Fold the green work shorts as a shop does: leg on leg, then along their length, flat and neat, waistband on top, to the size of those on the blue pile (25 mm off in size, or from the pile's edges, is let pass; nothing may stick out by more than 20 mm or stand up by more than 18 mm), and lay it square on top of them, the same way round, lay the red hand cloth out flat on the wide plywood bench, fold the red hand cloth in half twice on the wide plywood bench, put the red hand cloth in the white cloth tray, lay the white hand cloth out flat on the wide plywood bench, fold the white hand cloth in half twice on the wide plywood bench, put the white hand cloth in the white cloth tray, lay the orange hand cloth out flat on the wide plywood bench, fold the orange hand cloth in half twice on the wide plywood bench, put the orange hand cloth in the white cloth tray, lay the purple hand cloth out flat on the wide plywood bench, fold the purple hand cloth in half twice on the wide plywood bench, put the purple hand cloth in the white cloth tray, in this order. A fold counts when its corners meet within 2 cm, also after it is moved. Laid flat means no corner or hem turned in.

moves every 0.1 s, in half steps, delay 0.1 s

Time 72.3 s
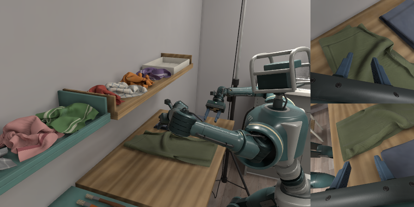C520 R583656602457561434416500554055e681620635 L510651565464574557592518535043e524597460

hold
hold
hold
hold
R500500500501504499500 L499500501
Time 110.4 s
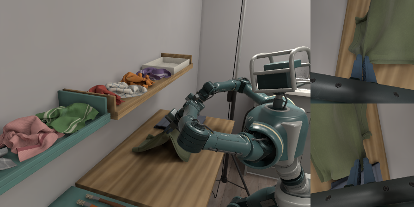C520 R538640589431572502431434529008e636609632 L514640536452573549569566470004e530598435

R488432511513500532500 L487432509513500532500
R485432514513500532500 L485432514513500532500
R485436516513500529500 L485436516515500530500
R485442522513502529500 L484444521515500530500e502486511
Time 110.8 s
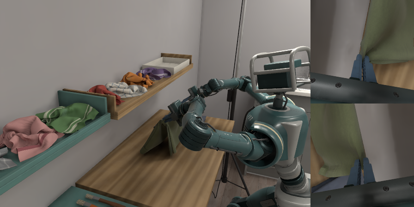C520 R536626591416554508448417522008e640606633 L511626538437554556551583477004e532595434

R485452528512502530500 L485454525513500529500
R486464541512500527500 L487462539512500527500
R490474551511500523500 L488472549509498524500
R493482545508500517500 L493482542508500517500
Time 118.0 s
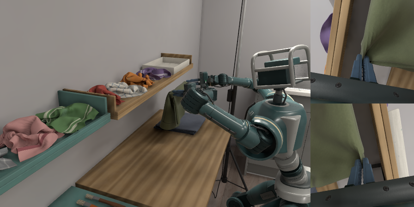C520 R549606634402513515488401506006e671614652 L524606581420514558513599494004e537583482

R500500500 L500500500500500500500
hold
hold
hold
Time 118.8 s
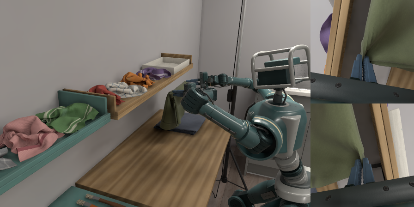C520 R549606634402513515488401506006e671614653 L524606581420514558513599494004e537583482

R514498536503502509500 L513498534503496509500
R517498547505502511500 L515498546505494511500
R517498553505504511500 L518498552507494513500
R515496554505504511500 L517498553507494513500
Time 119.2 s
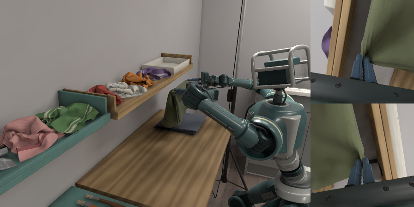C520 R552606643401506516494400503006e676617652 L527605590417507556507600497004e539583493

R514498553507502513490 L512500551507494513500
R511500553507502513500 L511500550505494514500e526500566
R510498551507504513500 L510500548504494513500e535492563
R508498550505504514500 L507500546505494511500e541488558
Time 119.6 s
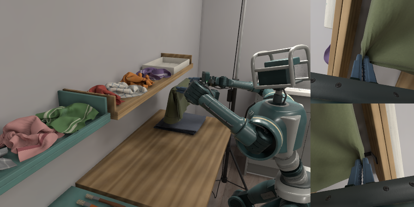C520 R554605654402497518503400499005e681621652 L530605601415496552497600502004e543583508

R504500548505502514500e503536500 L504500545507494513500e545488557
R501500545507502513500e494544500 L500500544507494513500e545492554
R497500538507502516500e486558497 L495500538507496516500
R493498534508502517500e475572496 L489500532508498517490
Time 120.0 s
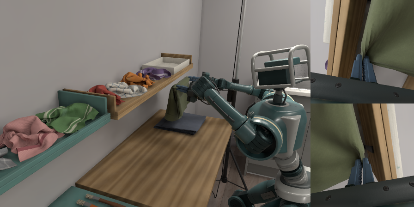C520 R555605664403486519513401494005e682628652 L530605612413486548487599506004e553581521

R490500534507502516500e469572493 L488500528507498516500
R493498528504502516500 L489498521505500514500
R495498518504502513500 L493498512504500510500
R497498508 L494500505
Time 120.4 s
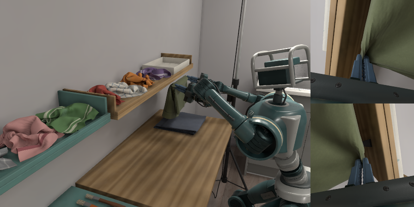C520 R553606670405474518524403490005e676642651 L528605617416474547476596511004e556585528

hold
hold
hold
hold
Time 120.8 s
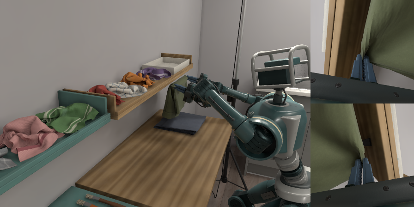C520 R553606671405473518525404489005e675644650 L528606618416473547475596511004e556586529

hold
hold
hold
hold
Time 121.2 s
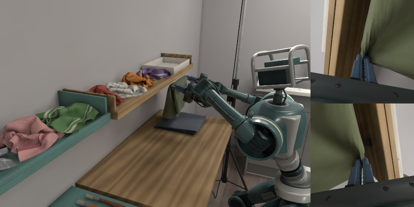C520 R553606671405473518525404489005e675644650 L528606618416473547475596511004e556586529

hold
hold
hold
hold
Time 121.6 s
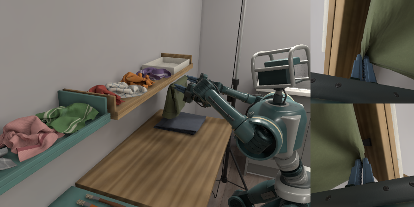C520 R553606671405473518525404489005e675644650 L528606618416473547475596511004e556586529

hold
hold
hold
hold
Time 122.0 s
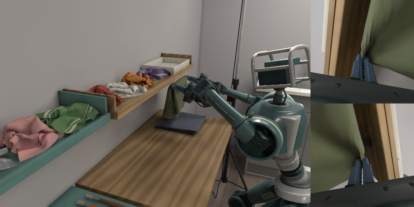C520 R553606671405473518525404489005e675644650 L528606618416473547475596511004e556586529

hold
hold
hold
hold
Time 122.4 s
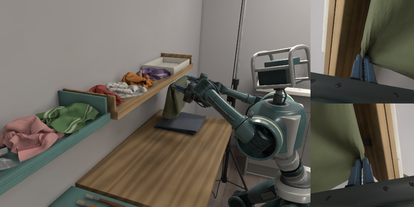C520 R553606671405473518525404489005e675644650 L528606618416473547475596511004e556586529

hold
hold
hold
hold
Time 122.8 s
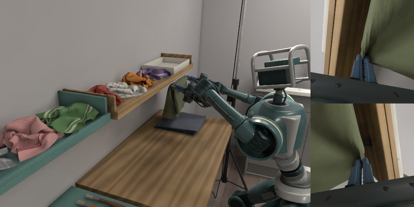C520 R553606671405473518525404489005e675644650 L528606618416473547475596511004e556586529

hold
L497498497501500501500
R494498505501500504500 L492498500501500504500
R486500508503500506500 L481500504503498506500
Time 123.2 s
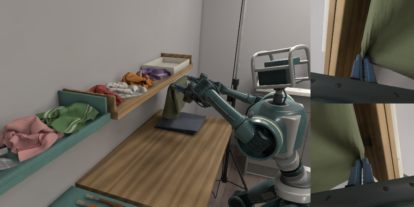C520 R553605671405473518525404489005e675644650 L528605618416472547475596511004e556586528

R471502513504500510500 L467502509505498511500e504512513
R463500519507502516500 L457502513507498516500e513510520
R455502523505502517500 L451502515507498516500e519510523
R454502524505502514500 L450500517507498513500e518514525
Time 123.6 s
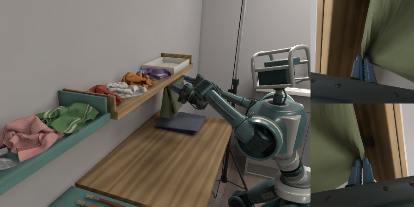C520 R546606674408464517534407485005e667650649 L521606621419463545466593515004e557588531

R450498522504502510500 L446498518505498509500e512518522
R445498524e441482498 L441498519503498506500e506522519
R445500524501500504500 L444500519e502526517
R453498522501500504500 L448500518503500503500e502528517
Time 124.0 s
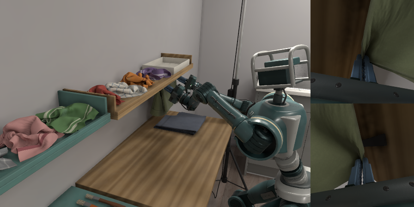C520 R534606679410458516539409483005e653651647 L509606626421457544460590517004e560592536

R463498519501502504500 L460500513503500503500e501526516
R474500513 L471502508e500518508
R489510505496500493500e501476507 L486514502495502491500e492502494
R499522501491500478500 L496526498489504480500e482486478
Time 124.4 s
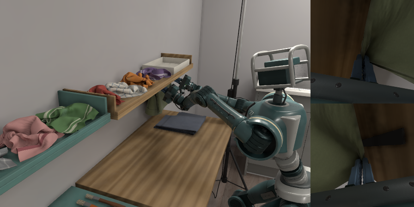C520 R527607682411457516540410483005e644647646 L502606629422456544460590518004e560597539

R506534500488500473500 L502536496487506474500
R507544499487500471500 L503546494485506473500
R509546497487500471500 L506548495485506473500
R514540495488500473500 L512540492485506473500
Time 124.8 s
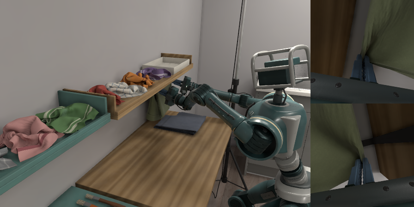C520 R527615682404478519521403491005e650640649 L503615628417477552479597509004e557594535

R520530492491500476500 L517530489488506476500
R527522491491500478500 L526522487492504480500
R537518487491500481500 L534516484492502483500
R543514484491500481500 L539514480491502481500
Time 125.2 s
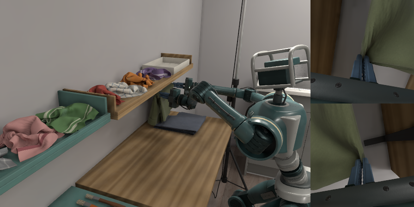C520 R532621680402496519504400498005e658631652 L507622626417496556496600502004e555589530

R544514483492500480500e548464504 L542514480491502481500
R546516482494502481500e548472502 L543516479492502483500e500486492
R543522482492502483500e544476500 L540520482493502484500e505480487
R540524484491500484500e538478497 L539520483493502484500
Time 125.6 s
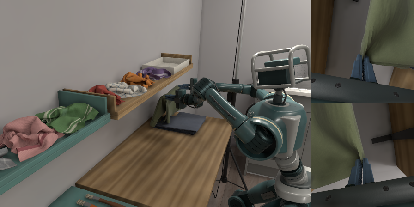C520 R542625676403510520490401504005e668624653 L517625622419510557510599496004e555584526

R537526484493500484500 L534524484495502486500
R536530486495500486500 L532530484495502486500
R536534486493500487500 L532534484495502486500
R536538486493500487500 L533536486495502489500
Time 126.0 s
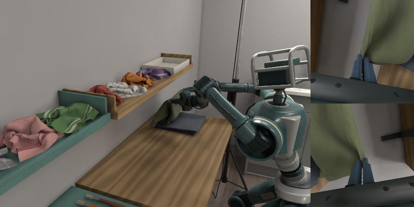C520 R550631672404522519480402509005e676621653 L524631619422522558521597491004e555581523

R534540487496500487500 L533538486495502489500
R533540486496500487500 L532538484496502487500
R534542487493500487500 L530538485496502487500e497500500
R534540487493500487500 L533538486493502487500
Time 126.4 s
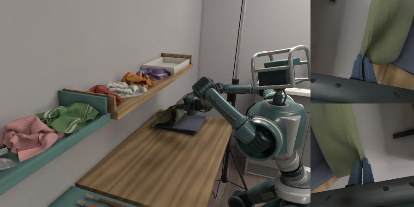C520 R557639669407531518471405512005e682622652 L532640615425531559529595488004e554582523

R534538487495500489500 L533538486495502489500
R533538486496500490500 L532536484496500490500
R532538487496500490500 L530534485496500493500
R534540487496502490500 L532534487496500493500
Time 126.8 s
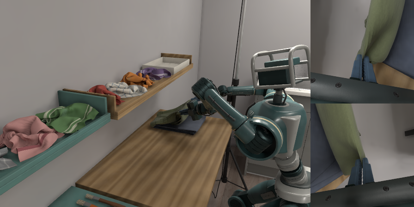C520 R564647666409539516464408515005e688622650 L539648612429539559537592484004e553583524

R534538487495502491500 L530536488497500491500
R530534488496500493500 L527532488496500493500
R520526492497500494500 L520524489497500494500
R511516495499500496500 L513514493499500496500
